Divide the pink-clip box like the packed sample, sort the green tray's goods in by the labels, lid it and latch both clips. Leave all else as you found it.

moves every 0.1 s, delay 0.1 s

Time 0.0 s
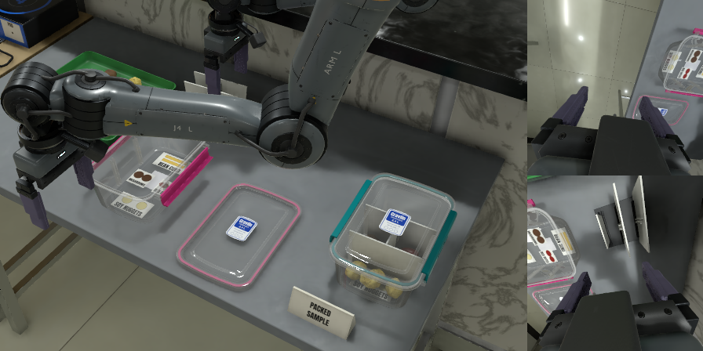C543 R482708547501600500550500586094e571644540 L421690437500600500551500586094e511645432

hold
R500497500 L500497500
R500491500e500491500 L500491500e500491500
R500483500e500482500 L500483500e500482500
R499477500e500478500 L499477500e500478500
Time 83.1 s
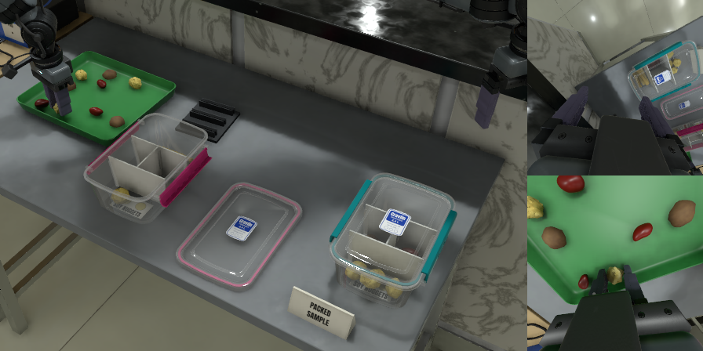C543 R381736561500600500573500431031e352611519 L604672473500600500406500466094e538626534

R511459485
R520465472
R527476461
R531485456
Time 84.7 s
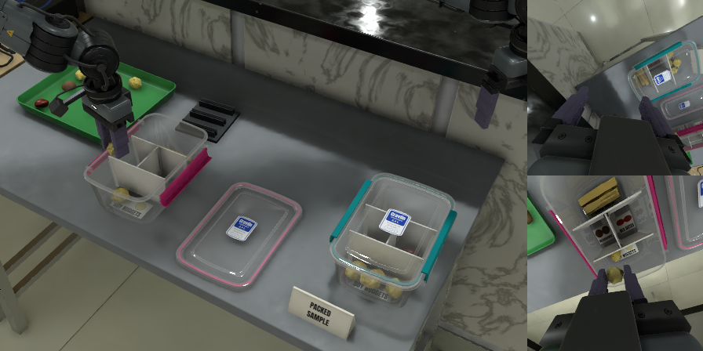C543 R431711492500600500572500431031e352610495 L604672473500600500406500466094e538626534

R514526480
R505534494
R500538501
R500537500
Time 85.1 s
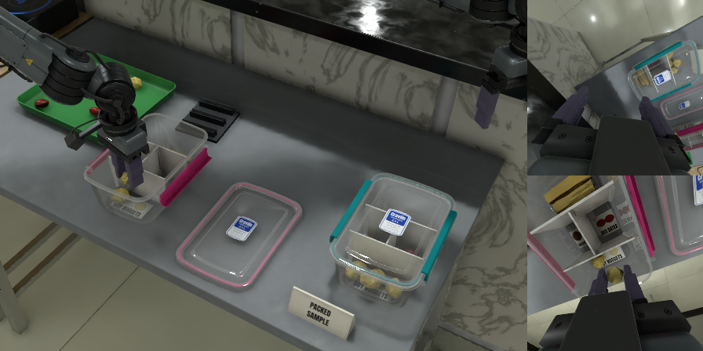C543 R436724485500600500572500431031e362617494 L604672473500600500406500466094e538626534

R500534500
R500530500500500500504
R500523500
R500515500499500500507
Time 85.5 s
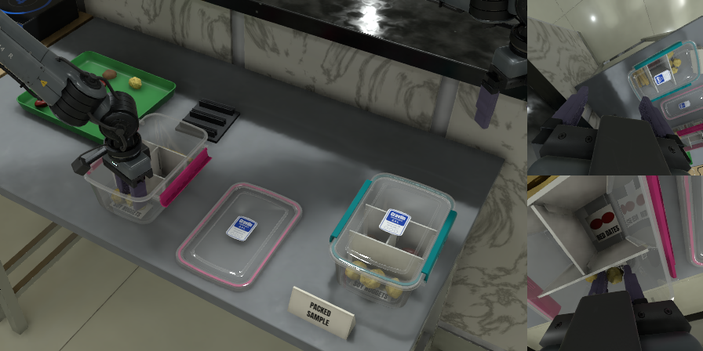C543 R436738485500600500572500431031e370621493 L604672473500600500406500466094e538626534

R499508500
hold
hold
hold
hold
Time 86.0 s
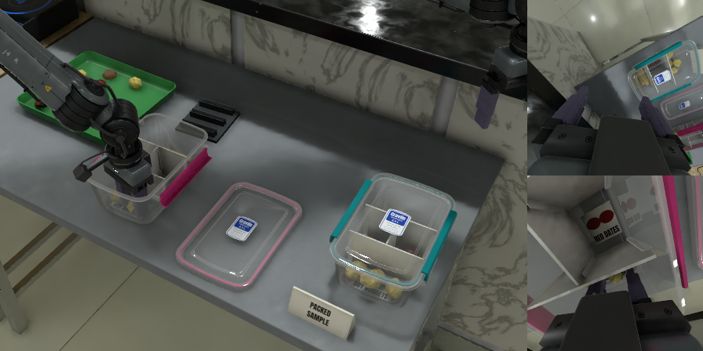C543 R436741485500600500573500431038e373622493 L604672473500600500406500466094e538626534

R500491501
R500480501
R499468500
R500457500
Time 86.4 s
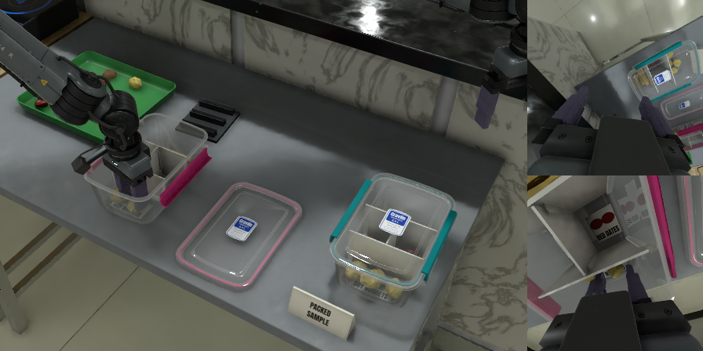C543 R436735485500600500572500431038e370621493 L604672473500600500406500466094e538626534

R500452502
R498454510501499500504
R495470529501498500500
R493487549501497500507
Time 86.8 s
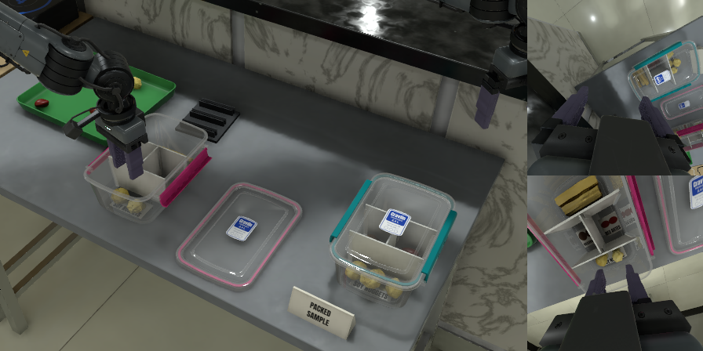C543 R435716488500600500573500432038e360616494 L604672473500600500406500466094e538626534

R492497560501496499500
R491500560500495499503
R490502560500495500500
R491502561501496500500
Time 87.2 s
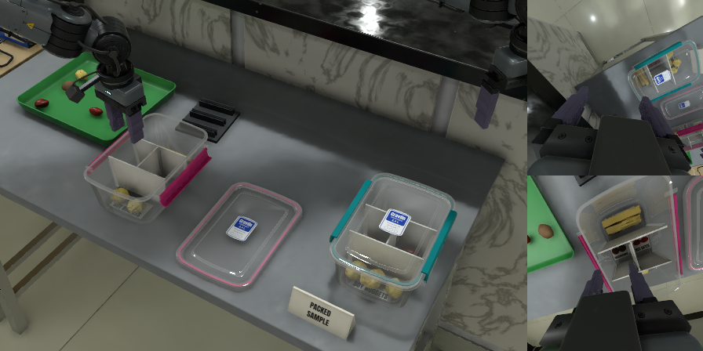C543 R431714514501600501578500437048e355613495 L604672473500600500406500466094e538626534

R491503561501496499500
R490504561501496499504
R491504561501496499500
R491504561501496500500
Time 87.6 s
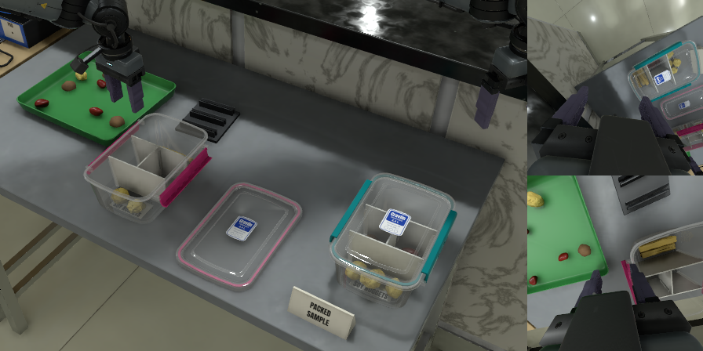C543 R427716541502600502581500442052e360616496 L604672473500600500406500466094e538626534

R490505561501496500500
R491506560501496499500
R491507560501496499500e523511530
R491508559500496500500
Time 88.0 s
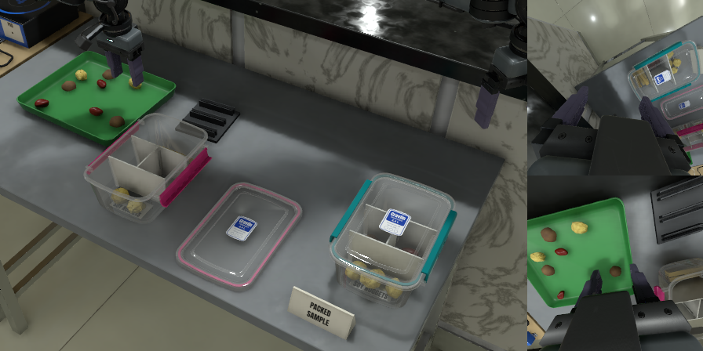C543 R423718567502600504585500447052e368622506 L604672473500600500406500466094e538626534

R492512555500496500500
R493517548501496500500
R496519530
R499517512
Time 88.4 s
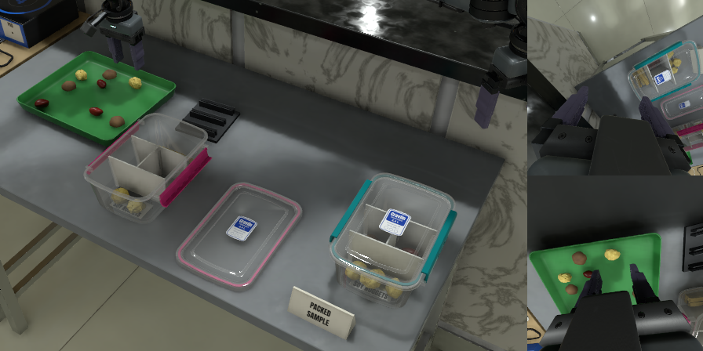C543 R419725590503600504588500452052e378624522 L604672473500600500406500466094e538626534

R499511502
hold
hold
hold
hold
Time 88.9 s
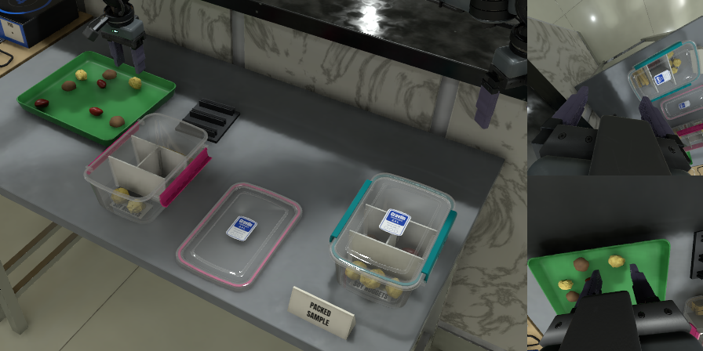C543 R419728591502600504588500452052e380624527 L604672473500600500406500466094e538626534

hold
R502507500501500499497
R503515501
R504521501501500499500
R503524503501500499497
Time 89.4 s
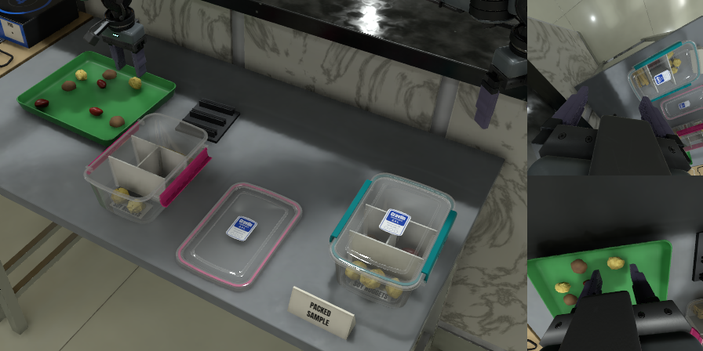C543 R420732591503600505588499452049e381624528 L604672473500600500406500466094e538626534

R501522502501500500500
R501516502501500500497
R500508500
R500502500500500500497
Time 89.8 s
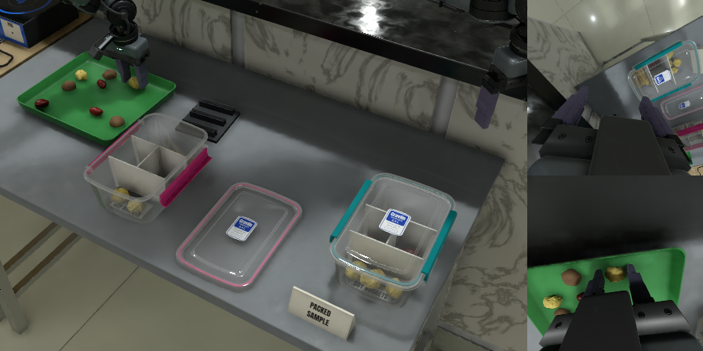C543 R421741592504600506588499452043e387624533 L604672473500600500406500466094e538626534

hold
R500500500500500500497
hold
R500500500500500500497
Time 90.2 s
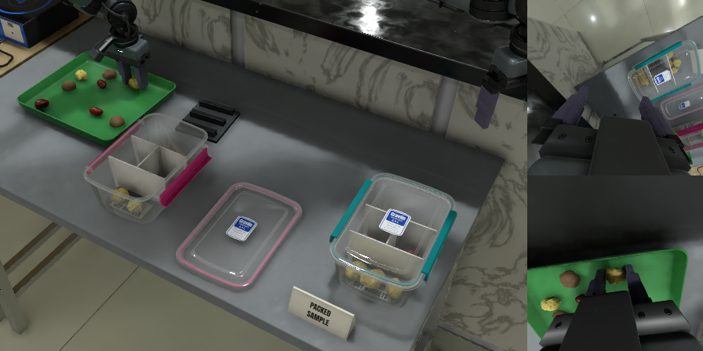C543 R421742592504600506588499452039e387624533 L604672473500600500406500466094e538626534

hold
hold
R499492500500500500497
R499482499
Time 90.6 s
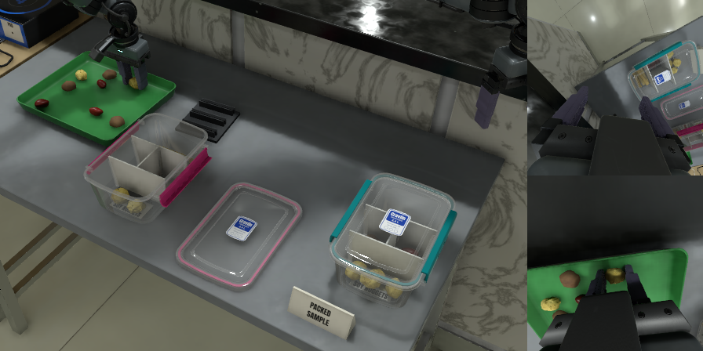C543 R421741592504600506588499452037e387624533 L604672473500600500406500466094e538626534

R498469495
R500459490
R503459477e480501465
R506467462499500501500
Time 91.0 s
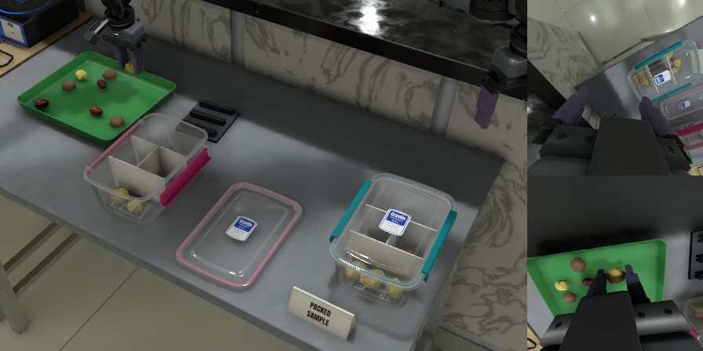C543 R420726589504600507588500452036e379624525 L604672473500600500406500466094e538626534

R510478450
R511486445499500501500
R512491442498499500500
R512492442498500500500
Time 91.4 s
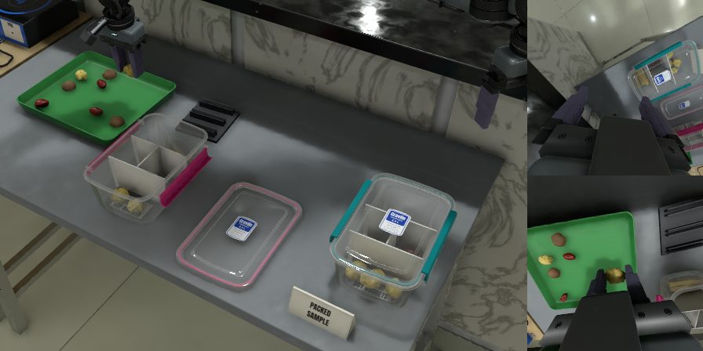C543 R424717567503600505588500452036e371623508 L604672473500600500406500466094e538626534

R512492443
R512492443499500501500
R512494442
R512495443499500500500
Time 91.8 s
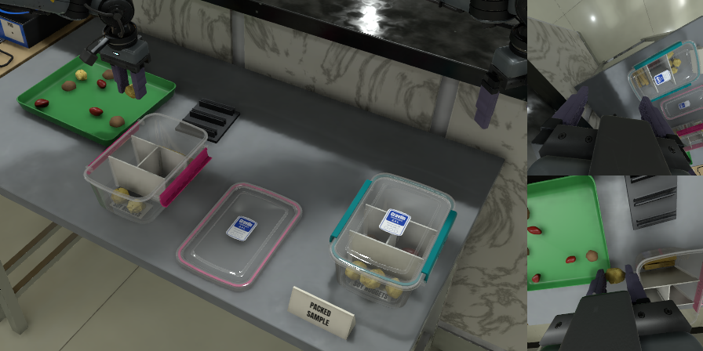C543 R430713542502600504588500452036e364618496 L604672473500600500406500466094e538626534

R511496443499500500500
R512496443499500501500
R512497443499500501500
R511498443
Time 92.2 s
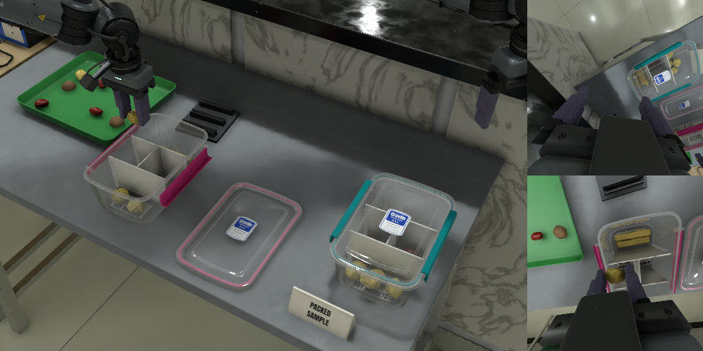C543 R435712517501600502588500452036e358614494 L604672473500600500406500466094e538626534

R511499442498500500500
R511501444498500501500
R509512456
R506525472
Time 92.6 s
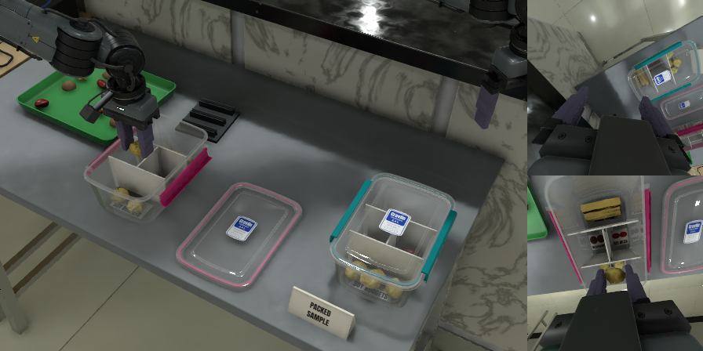C543 R440712492500600500588500452036e360616495 L604672473500600500406500466094e538626534

R503534486
R501537495
R501535500
R500531501499500500504
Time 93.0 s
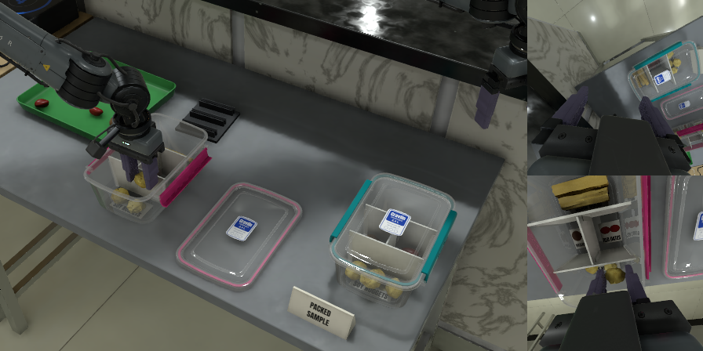C543 R441727487500600501588501452036e368620492 L604672473500600500406500466094e538626534

R500524500
R500516500500500500508
R500508500
hold
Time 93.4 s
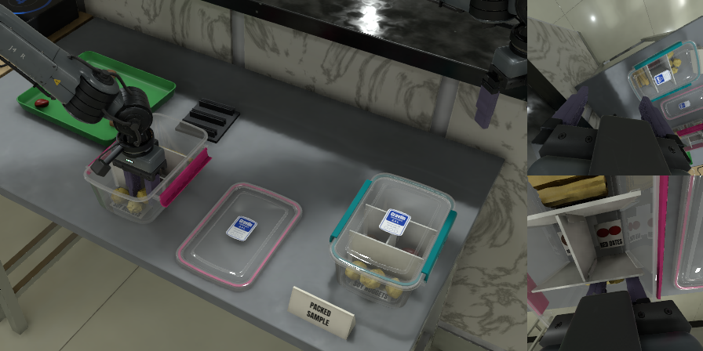C543 R441736487500600500588500452043e374622491 L604672473500600500406500466094e538626534

hold
hold
hold
hold
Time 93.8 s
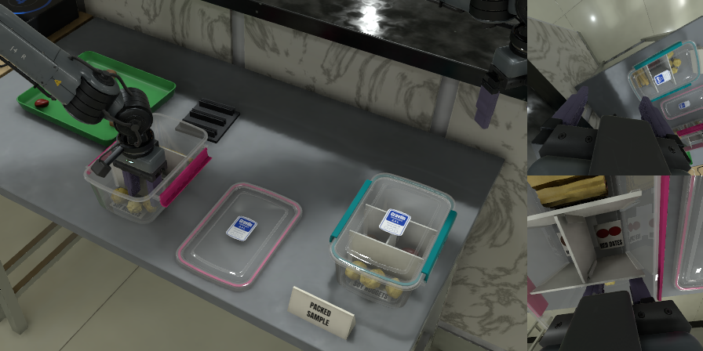C543 R441737487500600500588500452044e374622491 L604672473500600500406500466094e538626534

R500491500
R500481500
R499468499e482493505
R498458501e478491508
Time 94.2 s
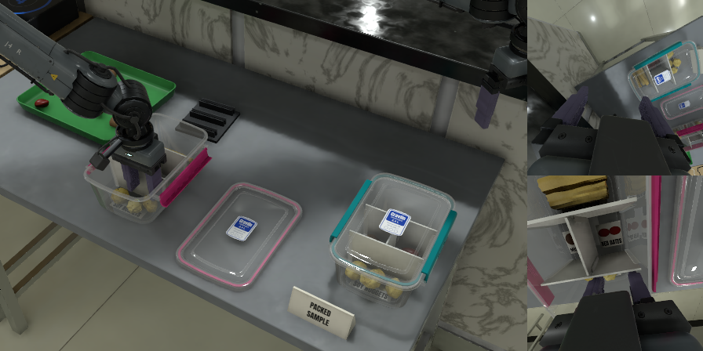C543 R441731487500600500588500452044e372621492 L604672473500600500406500466094e538626534

R494459512500499500500
R488466524
R481481539500498500500
R475495551
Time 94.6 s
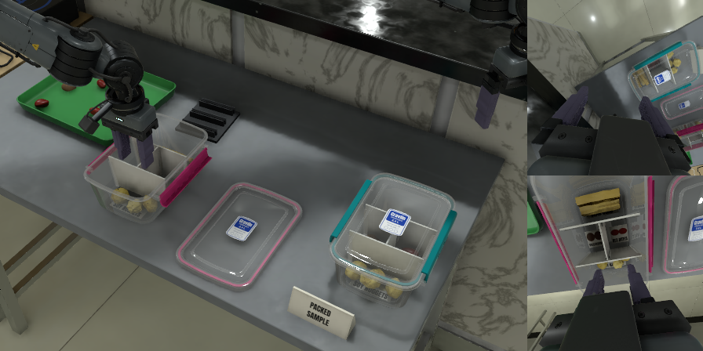C543 R438714494500600500588500453044e361617495 L604672473500600500406500466094e538626534

R473501556500498500500
R472501556500498500500
R473501554500497500500
R473502554500496500500
